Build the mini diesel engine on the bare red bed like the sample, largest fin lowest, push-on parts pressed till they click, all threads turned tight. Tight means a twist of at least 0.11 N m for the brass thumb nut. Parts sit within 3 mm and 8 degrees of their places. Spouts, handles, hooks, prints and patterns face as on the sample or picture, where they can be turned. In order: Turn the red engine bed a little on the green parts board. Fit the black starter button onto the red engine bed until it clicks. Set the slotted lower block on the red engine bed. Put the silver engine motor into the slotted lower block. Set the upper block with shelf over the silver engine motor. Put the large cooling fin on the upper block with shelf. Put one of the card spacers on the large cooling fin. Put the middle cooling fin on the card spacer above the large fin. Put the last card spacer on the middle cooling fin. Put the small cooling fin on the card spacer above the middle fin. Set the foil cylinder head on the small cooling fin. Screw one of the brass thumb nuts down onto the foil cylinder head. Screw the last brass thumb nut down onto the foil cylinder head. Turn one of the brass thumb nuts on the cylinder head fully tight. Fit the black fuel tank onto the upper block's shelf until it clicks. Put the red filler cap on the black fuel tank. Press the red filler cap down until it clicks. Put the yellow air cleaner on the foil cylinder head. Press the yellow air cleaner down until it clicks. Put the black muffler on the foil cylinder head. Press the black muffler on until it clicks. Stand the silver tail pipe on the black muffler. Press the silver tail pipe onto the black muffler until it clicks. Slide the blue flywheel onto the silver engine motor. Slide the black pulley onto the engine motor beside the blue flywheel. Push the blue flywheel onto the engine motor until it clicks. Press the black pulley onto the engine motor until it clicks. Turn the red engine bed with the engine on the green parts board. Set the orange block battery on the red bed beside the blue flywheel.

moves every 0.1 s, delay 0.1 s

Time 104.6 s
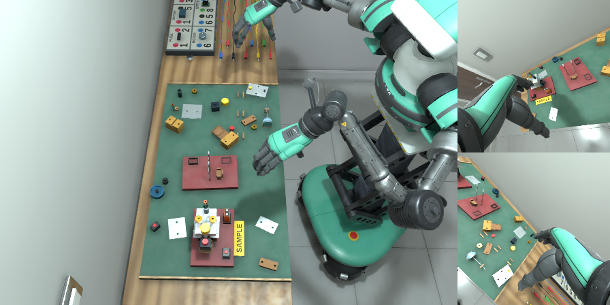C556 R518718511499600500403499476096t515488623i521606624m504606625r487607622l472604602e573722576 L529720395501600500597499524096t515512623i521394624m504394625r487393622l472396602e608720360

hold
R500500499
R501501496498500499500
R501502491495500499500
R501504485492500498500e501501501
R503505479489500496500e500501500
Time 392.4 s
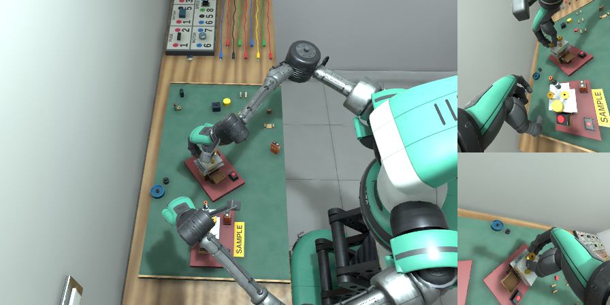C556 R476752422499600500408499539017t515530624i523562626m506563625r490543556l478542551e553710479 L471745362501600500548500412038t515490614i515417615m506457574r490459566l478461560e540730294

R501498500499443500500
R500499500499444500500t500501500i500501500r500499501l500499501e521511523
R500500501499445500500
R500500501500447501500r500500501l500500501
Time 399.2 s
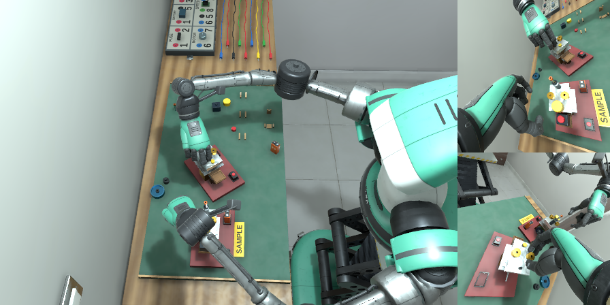C556 R476752422498600499532499405015t515530625i524561625m507560625r490540566l479539560e544719466 L471745363501600500548499412038t515490614i515417615m506457574r490459566l478461560e540730294

R501501500500503500500t500507498i499499500m499498499l500500499
R500500500500504500500t501516496i499496499m499494498r500500498l500500498
R500500501500517500500t502521493i499494497m500491496r500500497l501500497e510499519
R500500500500537500500t502516495m500493497
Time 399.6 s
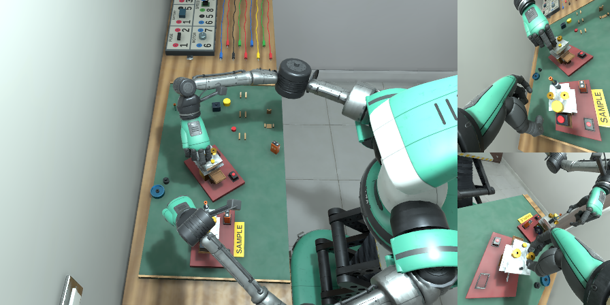C556 R476752422498600499522500402012t515532624i524560625m506559625r490540564l479539558e545719470 L471746363501600500548499412038t515490614i515417615m506457574r490459566l478461560e540730294

R501499500500552500500i499494498r500500497l501500497
R501499500499557500500t502516495i498493498m499492497r500500497e533496541
R501499500499556500500t502518494l500500498
R501499499499554501500t502520494i498491497m500490496r500500497l500500498
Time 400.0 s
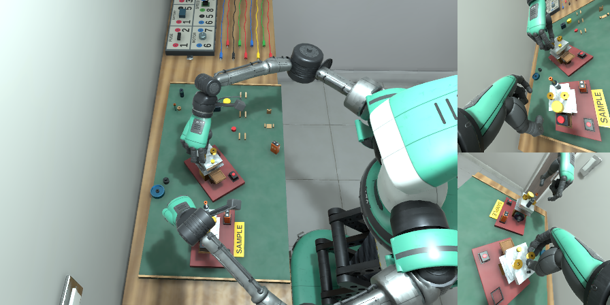C556 R476752422498600500449499414012t515533624i524560625m506559625r491540561l479539555e558717486 L471745363501600500548500412038t515490614i515417615m506457574r490459566l478461560e540730294

R501499499499552501500t502520493i498490496m500490495l500500498
R500499499499552500500r499501497l500501498e506486504
R500500499500553500500t503520493l500501498
R500499499501555500500
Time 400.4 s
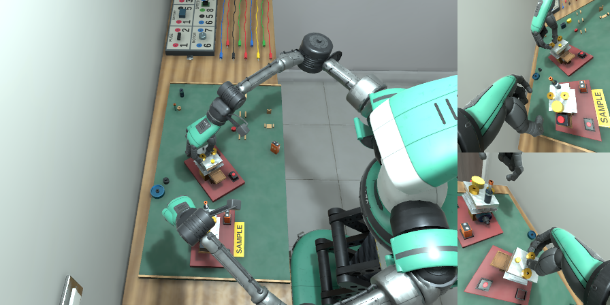C556 R476752422499600499404498471011t514533624i523559625m506559625r490541558l479540552e561713489 L471746363501600500548499412038t515490614i515417615m506457574r490459566l478461560e540731294

R500499499500557500500e481485478
R500499499500557500500r500501499l500501499
R500499500501558500500
R500500500501558499500e470491456
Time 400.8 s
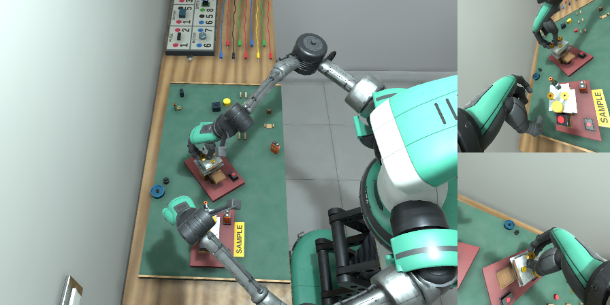C556 R476752422499600498412500547011t514533624i523560625m506559625r490542557l478541551e552708478 L471745363501600500548499412038t515490614i515417615m506457574r490459566l478461560e540730294

R500499499501551499500r500502499
R500499499501531500500
R501499500501512500500
hold
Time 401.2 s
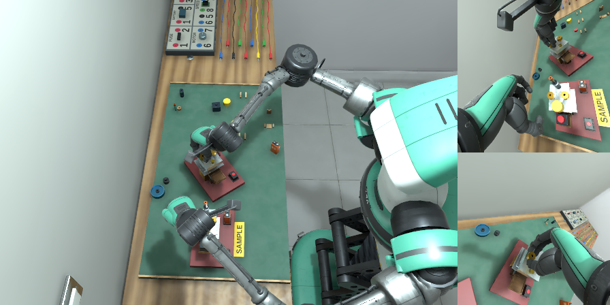C556 R476752422498600499443500582011t514533624i523560625m506559625r490543556l478541551e546707467 L471746363501600500548499412038t515490614i515417615m506457574r490459566l478461560e540730294

R500499500 L500499500
Rt502513496i499494498m500493497
R500499500501497500500t501503499i500499499m500498499
R500499500500488500500t500499500i500501500m500501500
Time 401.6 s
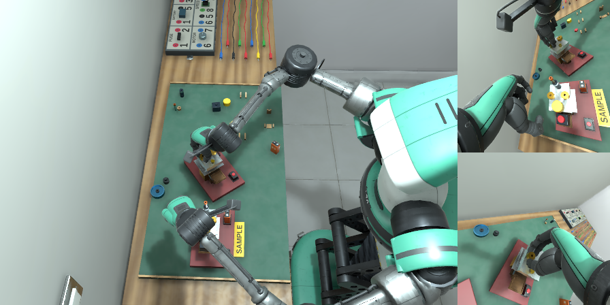C556 R476752422499600500443500582012t515533624i524560625m506560625r490543556l478541551e546707467 L471745362501600500548499412038t515490614i515417615m506457574r490459566l478461560e540730294

R500498500500469500500t500499500i500501500m500501500
R500498500500452500500t500498500i500502500m500502500e523501536
R501498500500444500500
R501498500500443500500i500501500
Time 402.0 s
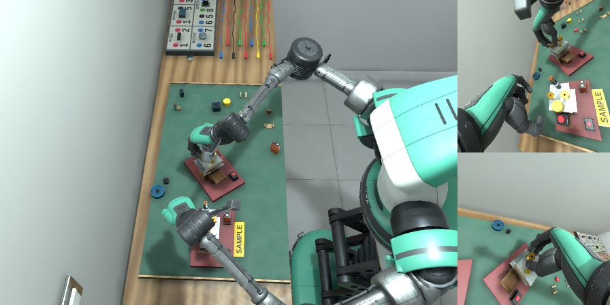C556 R476752421499600500407499537017t515530624i524562625m506562625r490543556l478541551e554708480 L471746363501600500548499412038t515490614i515417615m506457574r490459566l478461560e540730294

R501499500500443500500i500499500
R500499501500444500500e520511522
R500499501500445500500
R499499500499447501500
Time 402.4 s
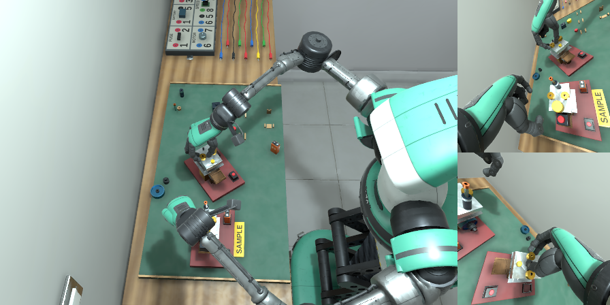C556 R476751422499600501408499460017t515530624i524562625m506562625r490543556l478541551e561712489 L471745363501600500548500412038t515490614i515417615m506457574r490459566l478461560e540730294

R499500500499448500500
R499500501499448500500
R500501500500446500500
R500502500500444500500e473506470
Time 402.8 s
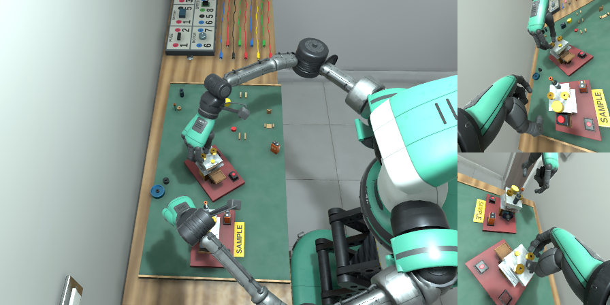C556 R476751422498600500459499409017t515530624i524562625m506562625r490543556l478541551e556718485 L471745363501600500548499412038t515490614i515417615m506457574r490459566l478461560e540730294

R500502499500443500500
R500501499500444500500
R501501499500461500500
R501500499500482500500
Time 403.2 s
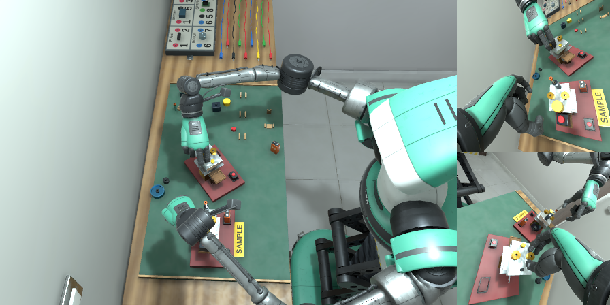C556 R476752422498600498529499404018t515529624i524562625m506562625r490543556l478541551e544719468 L470745362501600500548499412038t515490614i515417615m506457574r490459566l478461560e540730294

hold
Rt499502500
hold
hold
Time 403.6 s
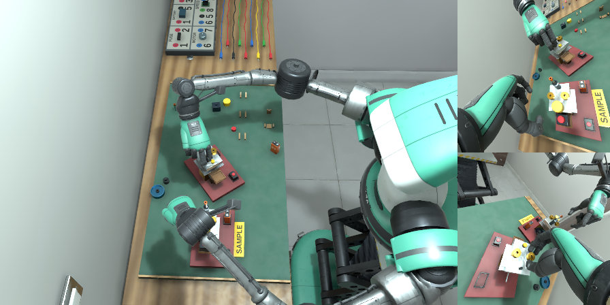C556 R476752422498600498532499405017t514530625i524562625m506562625r490543556l478541551e544718466 L471745363501600500548499412038t515490614i515417615m506457574r490459566l478461560e540730294

Rt501501500i500498501m501496500r500497510l501498509
R500500500501501500500i500497501
Ri500496500m500496500
R500500500500502500500t501507498i500499499m500499499l500500502
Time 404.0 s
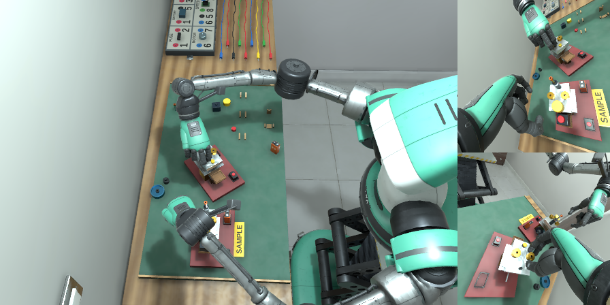C556 R476752422498600499531500405015t515529625i524560626m507559625r490540565l479539559e544718466 L471745363501600500548499412038t515490614i515417615m506457574r490459566l478461560e540730294

R500500501500503500500t501515496i499496498m499496498r500500498l500500498
R501500501500507500500t502522493i498492497m499493496r500500497
R501500500500525500500t502522493i498491497m499492496l501500497e516500528
R501499500500544500500i498490497m500491496r500500497l501501497
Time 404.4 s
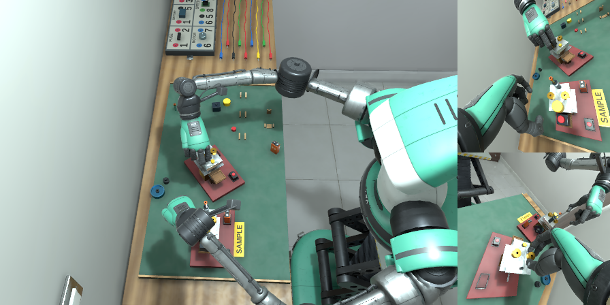C556 R476753422498600500516500401011t515533624i524560625m505559624r490540563l479539557e546719472 L470746363501600500548499412038t515490614i515417615m506457574r490459566l478461560e540730294

R501499500499555501500r500500497
R501499500499557501500i498490496l500500498e534493539
R500499499499555500500r500500497l500500498
R500499499499553500500
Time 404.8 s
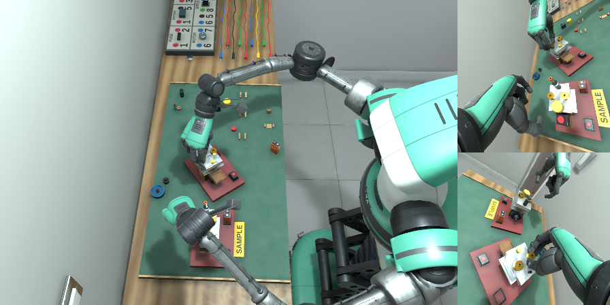C556 R476752422498600500443499418011t514533624i524559625m506559625r490540560l479540554e559716487 L471745363501600500548499412038t515490614i515417615m506457574r490459566l478461560e540730294

R500499499499552500500r500501497l500501498
R500499499500552501500
R500499499500554500500e494485492
R500499499500556500500r499501499l500501498
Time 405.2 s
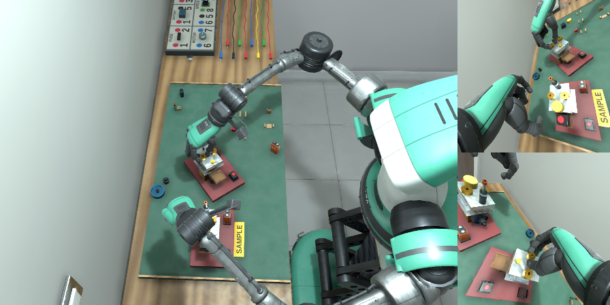C556 R476752422499600499403499478011t513533624i523559625m506559625r490541557l478541553e561711488 L471745363501600500548499412038t515490614i515417615m506457574r490459566l478461560e540730294

R500499499500557500500e479484475
R500499500501558500500
R500499500501558500500t505520493r500502499
R500499500501558499500e471492455
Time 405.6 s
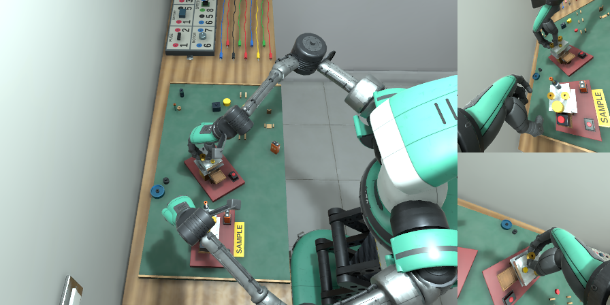C556 R476752422498600498416500554011t514533624i524559625m506559625r490542556l478541551e551707476 L471745363501600500548499412038t515490614i515417615m506457574r490459566l478461560e540730294

R500499500501544499500
R500499500502522500500
R501499500
R501499500501501499500
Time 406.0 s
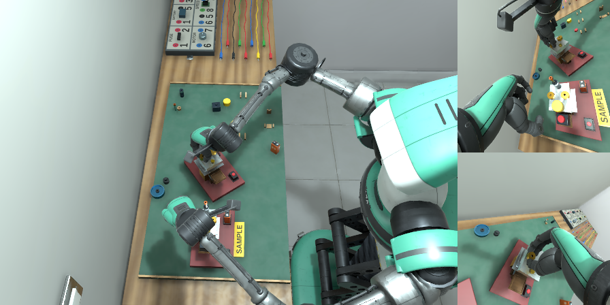C556 R476753421498600499443500582011t514533624i524560625m506559625r490543556l478541551e546705467 L471745363501600500548499412038t515490614i515417615m506457574r490459566l478461560e540730294

hold
Rt503519493
R500499500500499500500t501509497i499495498m500495498
R500499500500496500500t500499500i500501500m500499500
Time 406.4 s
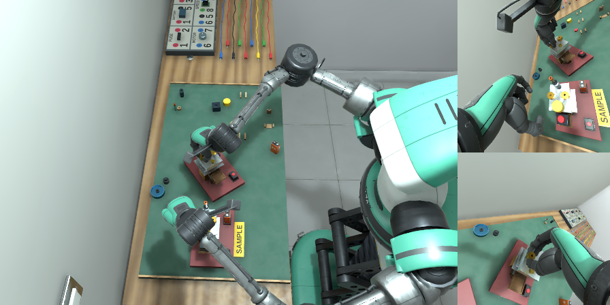C556 R476753421499600500443500582012t515533624i524560625m506559625r490543556l478541551e546705467 L471745362501600500548499412038t515490614i515417615m506457574r490459566l478461560e540730294

R500498500500481500500m500501500
R500498500500461500500t500499500i500502500m500502500
R500498500500448500500t500499500i500502500m500502500e526504540
R501498500500444500500t500499500
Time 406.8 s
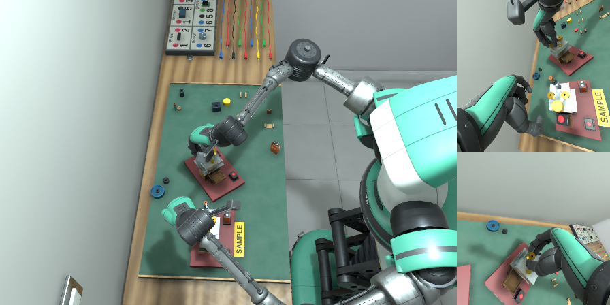C556 R476752421499600500412499548017t515531624i524562625m506562625r490543556l478541551e552706477 L471745362501600500548500412038t515490614i515417615m506457574r490459566l478461560e540730294

R501498500500443500500i499500500
R500499500500442500500i500499500e524512528
R500499500499444501500m500500499
R500499501499446501500
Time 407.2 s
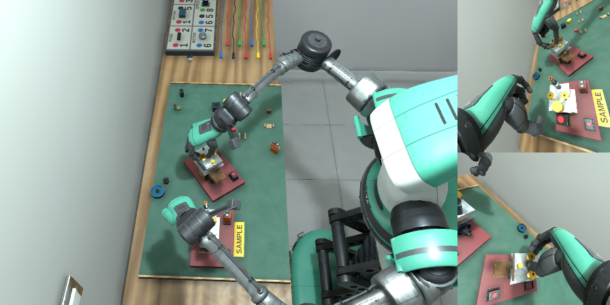C556 R476751422499600501404499471017t515530624i524562625m506563625r490543556l478541551e561711488 L471745363501600500548500412038t515490614i515417615m506457574r490459566l478461560e540730294

R500500501499448500500
R499500501500448500500
R499501500500448500500i500501500r500499502l500499501
R499501500500446500500m500501501l500500502e476509476
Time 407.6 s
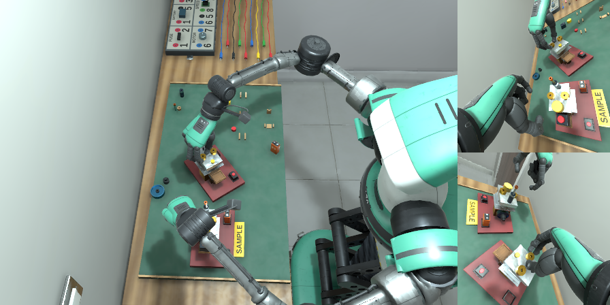C556 R476751422498600500448499414018t515530624i524562625m506563624r490543556l478541551e558717486 L471745363501600500548499412038t515490614i515417615m506457574r490459566l478461560e540730294

R500501499500443500500r500500503l500500503
R500501499500442500500r500500502l500500503
R501502499500449500500r500500503
R501501499500469500500
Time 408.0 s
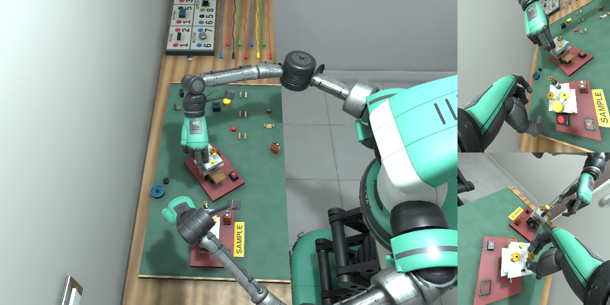C556 R476752422498600498523499403019t515530625i524563625m506564625r490543560l478541554e545719470 L470745363501600500548499412038t515490614i515417615m506457574r490459566l478461560e540730294

Rl501500501
Rr500499501
Rl501499501
hold
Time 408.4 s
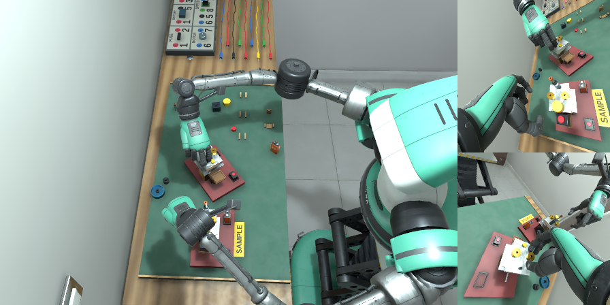C556 R476752422498600498532499405019t515529625i524563625m506564625r490542561l478541555e544718467 L471745363501600500548499412038t515490614i515417615m506457574r490459566l478461560e540730294

Rt500502500m500499500r500498505l501498504
Rt500506500i500496501m500495500
Rt500501500m500495500
R501500500501501500500i500495500m500495500r500500501
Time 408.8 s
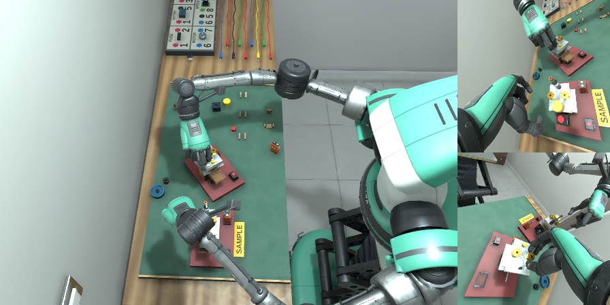C556 R476752422498600498532499405015t515530625i524561626m506560626r490540566l479539559e544718467 L471745363501600500548499412038t515490614i515417615m506457574r490459566l478461560e540730294

R501500500501502500500t501508498i499497499m500498499
R500500501500503500500t502518495i499495497m500496497r500500497l500501498e502497504
R500500501499505500500t503525491i498492496m500492495l500500497
R500499500500519500500r500500497l501500497
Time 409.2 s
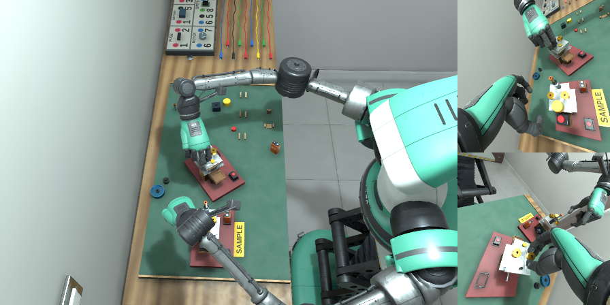C556 R476753422498600499528500404012t514533624i524560625m506559625r490540564l479539558e545718468 L470745363501600500548499412038t515490614i515417615m506457574r490459566l478461560e540730294

R501499499500539500500t503522492i498490496m499491496r500500497l501501497
R501499500499553500500i498489496r500500497l501501497e534498547
R501499500499557501500r500500497
R501499499499556500500r500500497l500500498
